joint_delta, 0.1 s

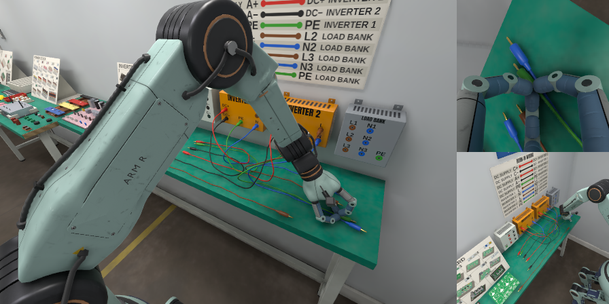R joints 16 35 100 -61 38 -59, 471 -299 7, 4 -61 -79, -5 79 -61, 4, tips 0 -9 130, 9 4 133, -10 4 133. Torso joints 189. Camera -2 -275 519, 66 47 -58, 55 -84 -6

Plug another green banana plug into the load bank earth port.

R500503499499501500496t500505498i492497494m508496494
